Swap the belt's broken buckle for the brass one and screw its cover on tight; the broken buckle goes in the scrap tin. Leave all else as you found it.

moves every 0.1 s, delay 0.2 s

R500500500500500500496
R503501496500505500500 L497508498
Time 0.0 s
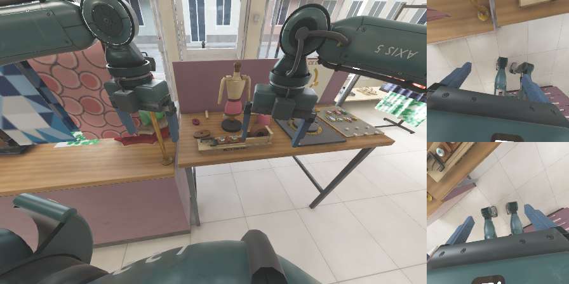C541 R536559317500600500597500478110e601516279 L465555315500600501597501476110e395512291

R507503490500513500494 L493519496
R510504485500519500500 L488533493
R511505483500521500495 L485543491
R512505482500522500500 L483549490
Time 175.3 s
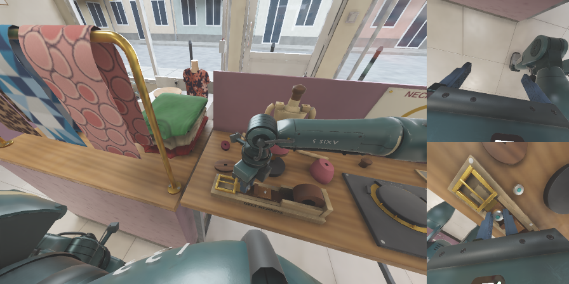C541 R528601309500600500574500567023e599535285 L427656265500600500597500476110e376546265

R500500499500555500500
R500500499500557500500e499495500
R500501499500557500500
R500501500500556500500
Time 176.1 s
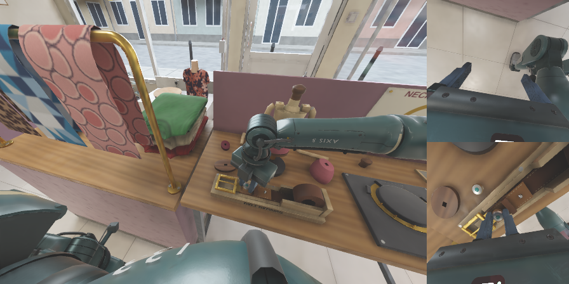C541 R528601310500600500566500425023e598533285 L427656265500600500597500476110e375546265

R500501500500556500500
R500501500500557500500
R500501500501557500500
R499501500501557500500
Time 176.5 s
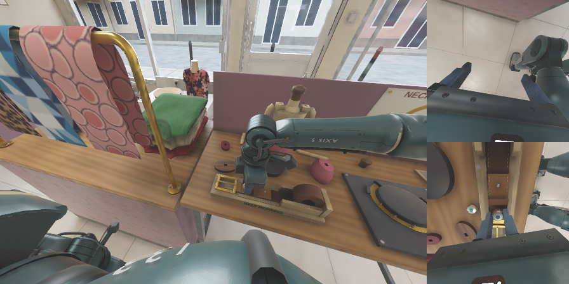C541 R528601310500600500489500401023e598532285 L427657265500600500597500476110e376546265

R500501500500557500500e499496500
R500501500500557500500
R500501500501557500500
R500501500501557500500
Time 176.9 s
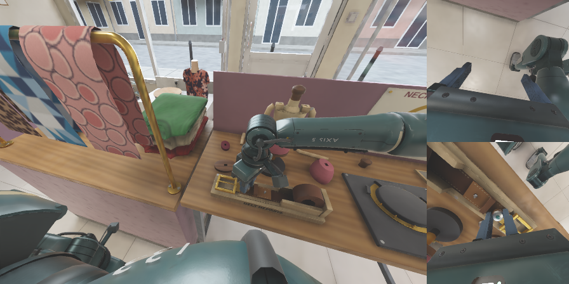C541 R528601309500600500426500433023e598532285 L426657265500600500597500476110e376546265

R500501500500556500500
R500501500500557500500e499496500
R500501500500557500500
R500501500500556500500
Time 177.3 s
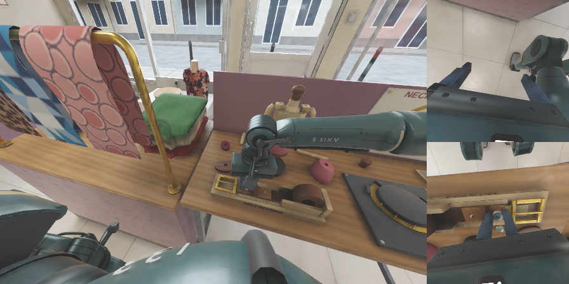C541 R528601309500600500402500519023e598531285 L427656265500600500597500476110e376546265

R500501500500557500500
R500501500500555500500e498495500
R500501500500545500500
R500502500500531500510
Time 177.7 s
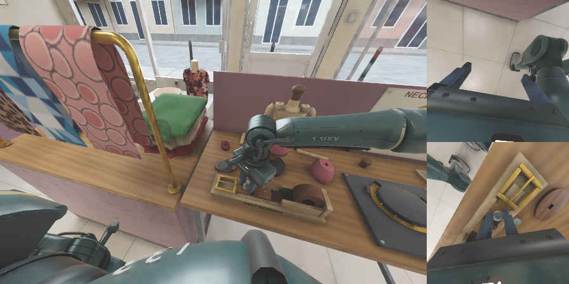C541 R528601309500600500447500585023e597529285 L427656265500600500597500476110e376546265

R500502500500516500508
R500501500500506500500
hold
R500499500500499500500
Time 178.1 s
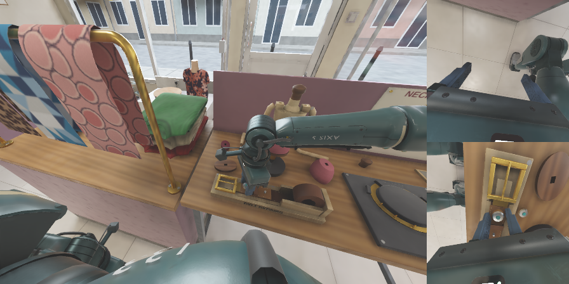C541 R528602309500600500483500599031e597528285 L427656265500600500597500476110e375546265

R500495500500493500500
R500491500500484500500
R500492500500466500500
R501497500500451500500
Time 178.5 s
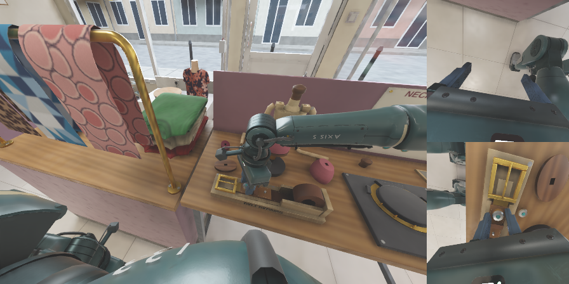C541 R528600309500600500477500597031e597527285 L427656265500600500597500476110e375546265

R501500500500443500500
R500500500500441500500
R500500500500440500500e501502500
R500501500500441500500
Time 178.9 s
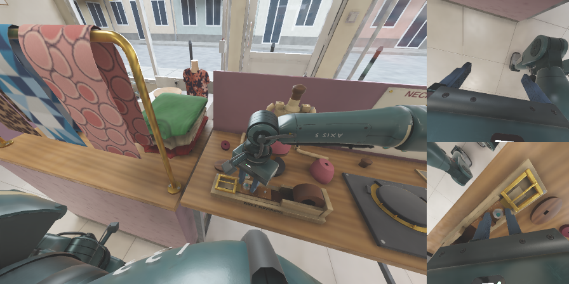C541 R528599309500600500419500559031e598528285 L426656265500600500597500476110e375546265

R500501500500441500500
R500500500500441500500
R500499500500441500500
R500500500500440500500
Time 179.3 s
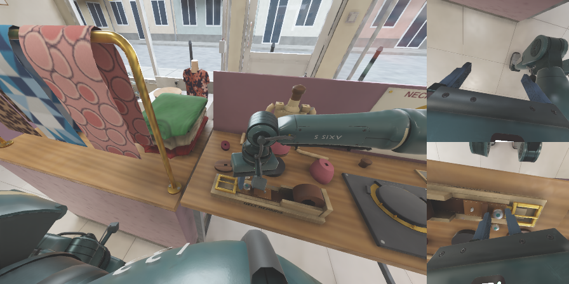C541 R528599309500600500403500477031e598530285 L426656265500600500597500476110e376546265

R500501501500441500500e500501500
R500500501500441500500
R500500500500442500500
R500500500500441500500
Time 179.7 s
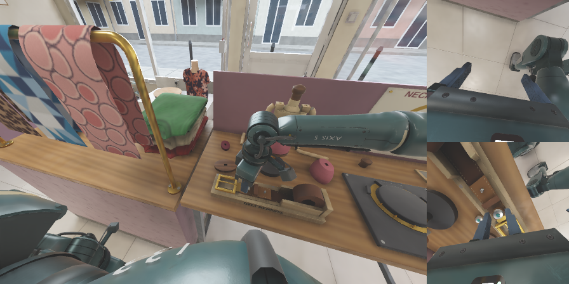C541 R528599309500600500445500416031e599532285 L426656265500600500597500476110e376546265

R500500500500441500500
R500500500500441500500
R500500500500440500500
R500500500500441500500e500500500
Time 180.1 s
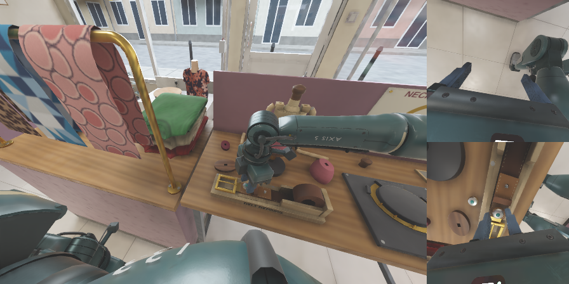C541 R528599310500600500537501407031e599533285 L427656265500600500597500476110e376546265

R500500500500441500500
R500500500500441499500
R500500500500440499500
R500500500500441500500
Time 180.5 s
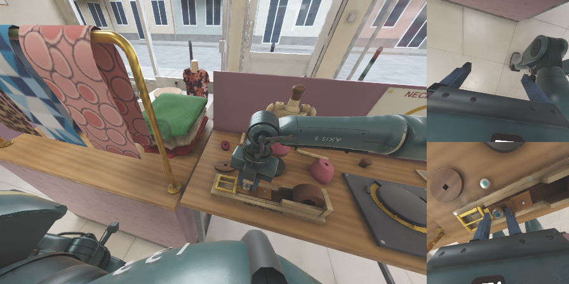C541 R528599310499600500595501468031e599534285 L427656265500600500597500476110e376546265

R500500500500441500500
R500501500500443500500e500500500
R500505500500452500500
R500508500500463500500
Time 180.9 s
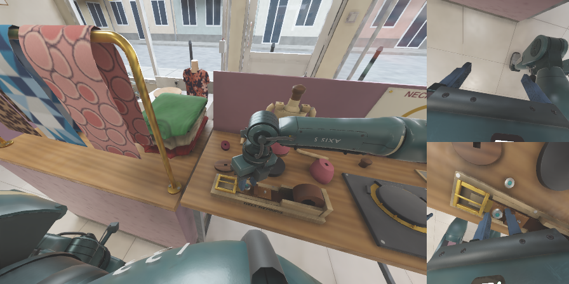C541 R528599310500600500591500542031e599535285 L426656265500600500597500476110e375546265

R500507500500479500500
hold
hold
R500500500500500500500
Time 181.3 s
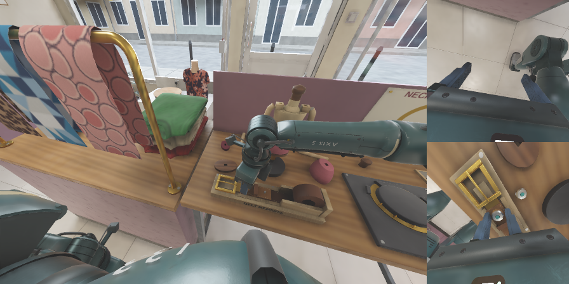C541 R528602310499600500555500583031e599536285 L426656265500600500597500476110e376546265

hold
R500500500500500500469
hold
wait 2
R500500500500503500500
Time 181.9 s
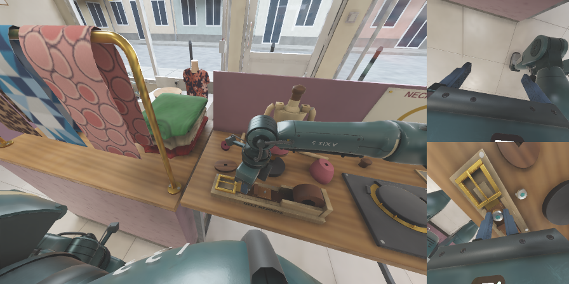C541 R528602310499600500555500583024e599537285 L427656265500600500597500476110e376546265

R500500500500515500500
R500500500500530500500
R500500500500544500500
R500500500500553500500e500498500
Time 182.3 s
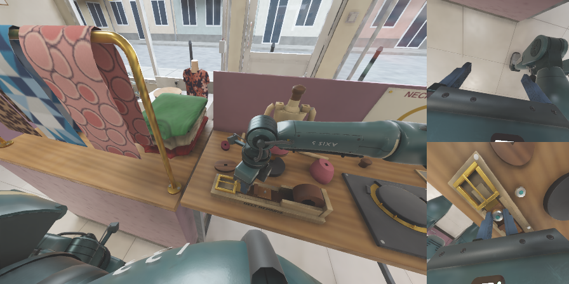C541 R528602310499600500562500578023e599537285 L427656265500600500597500476110e376546265

R500500500500557500500
R500500500500558500500
R500500500500558500500
R500500500500558500500e499496500
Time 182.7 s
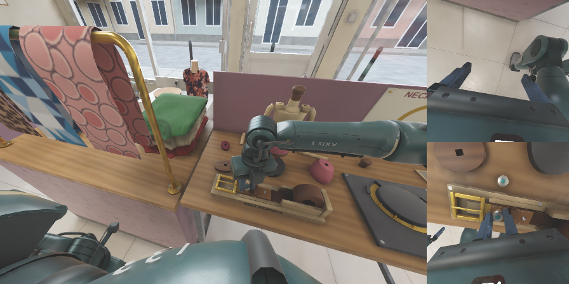C541 R528602310500600500600500507023e599536285 L427657265500600500597500476110e376546265

R500500500500558500500
R500500500500558500500
R501500500500558500500
R501500500500558500500
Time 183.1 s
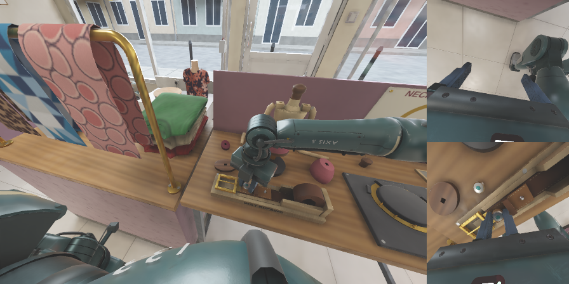C541 R528601310500600500571500430023e599535285 L427656265500600500597500476110e375546264

R500500500500558500500
R500500500500558500500
R500500500500558500500e500496500
R500500499500558500500
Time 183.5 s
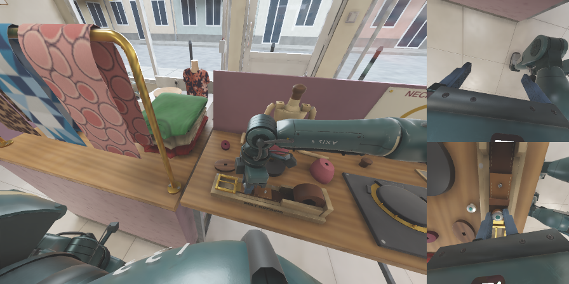C541 R528601310500600500495500400023e599535285 L427656265500600500597500476110e375546264

R500500499500558500500
R500500500500557500500
R500500500500558500500
R500500500500558500500e499495500
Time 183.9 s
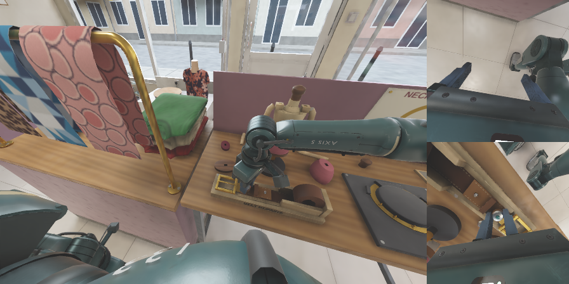C541 R528602309500600500422500437023e599535285 L426657265500600500597500476110e376546265

R500500500500558499500
R500500500500558499500
R500500500500558500500
R500500500500558500500
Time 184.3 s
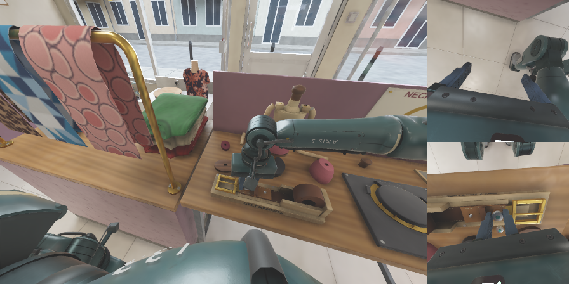C541 R528602310500600500401500517023e598533285 L426656265500600500597500476110e376546265

R500500500500558499500
R500500500500557499500
R500500500500545500500
R500500500500531500510
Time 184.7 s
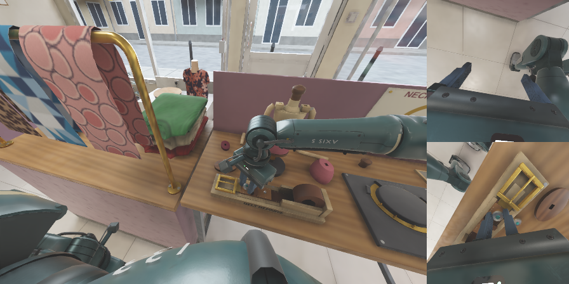C541 R528602310500600500438500579023e598533285 L426656265500600500597500476110e376546265

R500500500500517500507
hold
hold
R500499500500498500500
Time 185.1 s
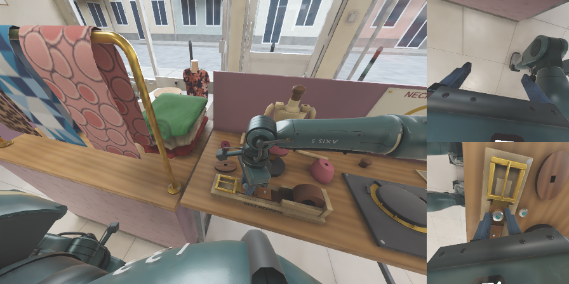C541 R528602310500600500484500599030e598533285 L427656265500600500597500476110e376546265

R500494500500493500500e498494500
R500490500500484500500
R499493499500467500500
R500498500500451500500
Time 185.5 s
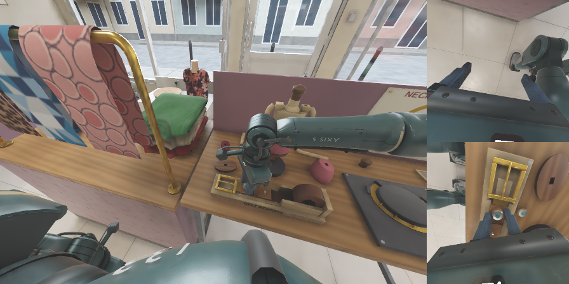C541 R528601310500600500480500598030e598532285 L426656265500600500597500476110e376546265

R500500500500442500500
R500500500500441500500
R500500500500441500500
R500500500500440500500
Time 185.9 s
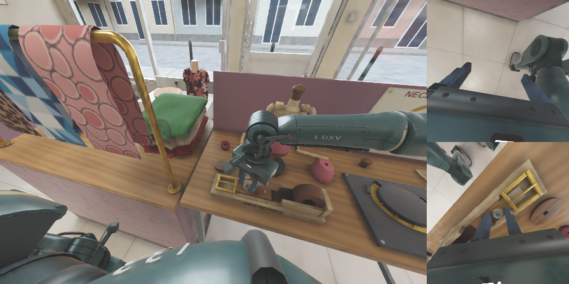C541 R528599309500600500419500559030e598532285 L427656265500600500597500476110e376546265

R500500500500441500500e500500500
R500500500500441500500
R500500500500441500500
R500500500499442500500
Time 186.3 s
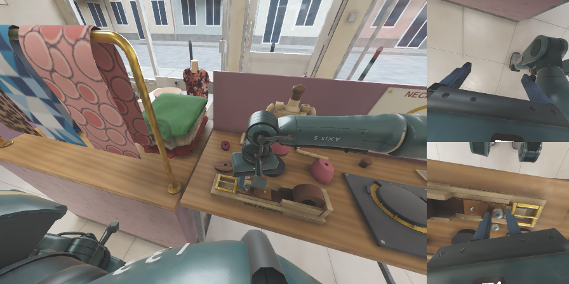C541 R528599309500600500403500477030e599533285 L427656265500600500597500476110e376546265

R500500500500441500500
R500500500500441500500
R500500500500441500500
R500500500500440500500e500500500
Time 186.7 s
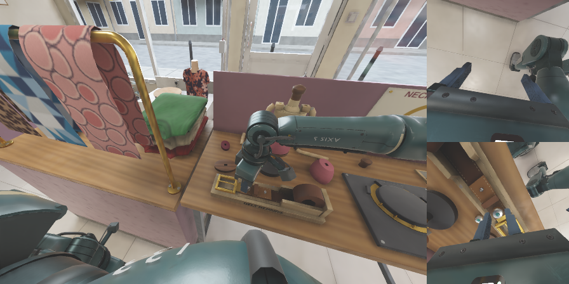C541 R528599309500600500445500417030e599534285 L427656265500600500597500476110e376546265

R500500500500441500500
R500500500500441500500
R500500500500441500500
R500500500500440500500
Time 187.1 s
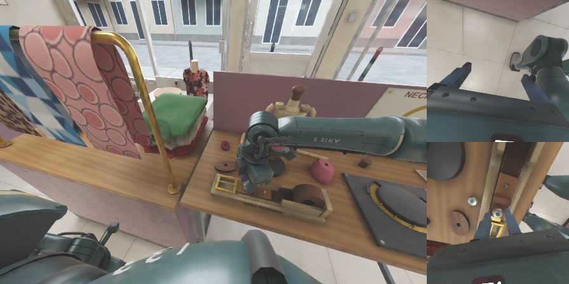C541 R528599309500600500537500407030e599535285 L427657265500600500597500476110e376546265

R500500500500441500500
R500501500500441500500
R500500500500441499500e500498500
R500500500500440499500
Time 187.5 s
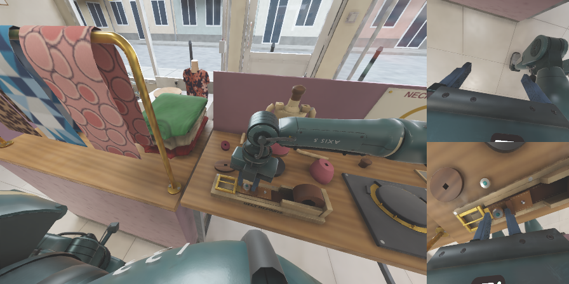C541 R528599309500600501591501458030e599536285 L427657265500600500597500476110e376546265

R499500500499441500500
R500501500499443500500
R500505500500451500500
R500509500500463500500
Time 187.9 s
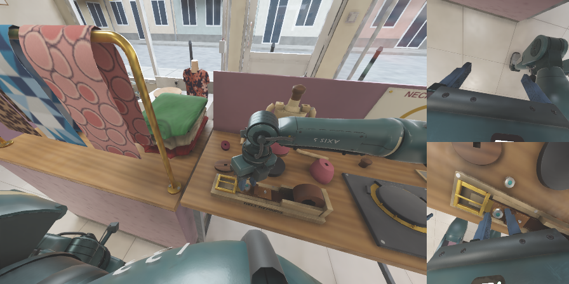C541 R528599309500600500591500541030e599536285 L427656265500600500597500476110e376546265

R500508500500479500500
hold
hold
hold
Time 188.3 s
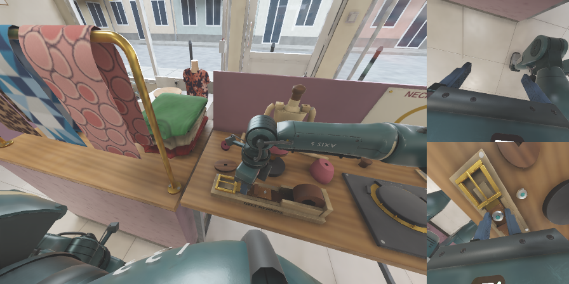C541 R528602309500600500555500583030e599538285 L427656265500600500597500476110e376546265

R500500500500500500469
hold
hold
hold
R500500500500508500500
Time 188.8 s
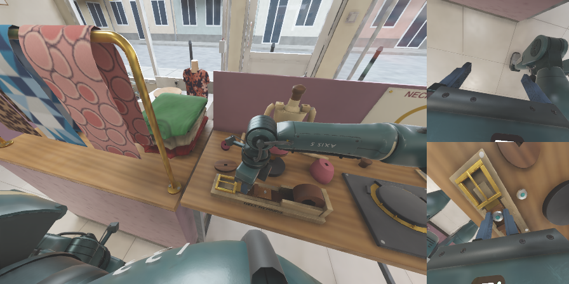C541 R528602310500600500555500583024e599538285 L427656265500600500597500476110e376546265

R500500500500523500500
R500500500500538500500e500497500
R500500500500549500500
R500500500500556500500
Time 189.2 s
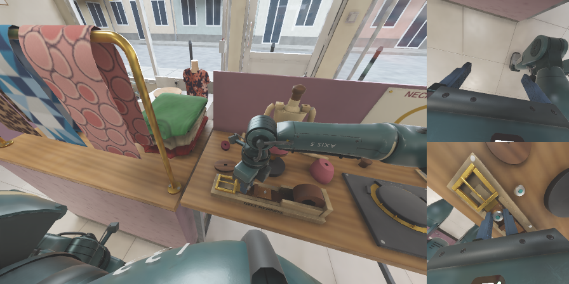C541 R528602310500600500572500570024e599538285 L427656265500600500597500476110e376546265

R500500500500558500500
R500500500500558500500
R500500500500559500500
R500500500500558500500e500498500
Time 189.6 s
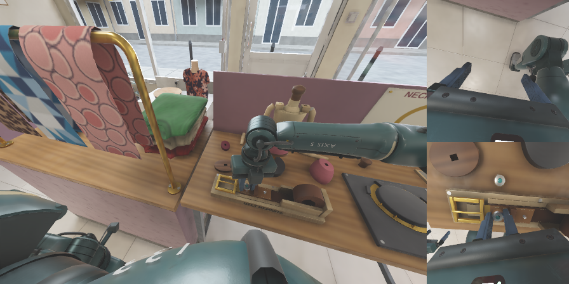C541 R528602310500600500600500496024e599538285 L426657265500600500597500476110e376546265

R500500500500558500500
R500500500500558500500
R500500500500558499500
R500500500500559499500
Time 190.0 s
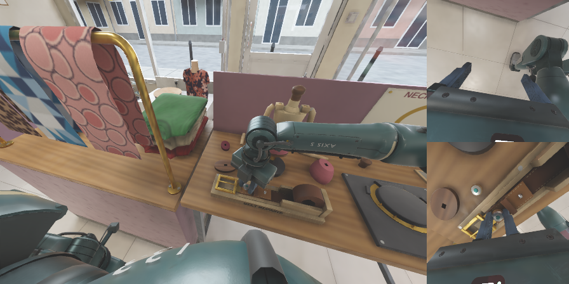C541 R528602310500600500564500423024e599538285 L427657265500600500597500476110e376546265

R500500500501559500500e499495500
R500500500501558500500
R500500500500558500500
R500500500500558500500
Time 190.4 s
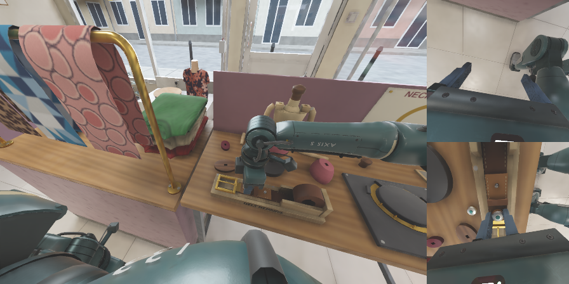C541 R528602310500600500484500401024e599537285 L426656265500600500597500476110e376546265

R500500500500557500500
R500500500500557500500
R500500500500558499500
R500500500500559499500
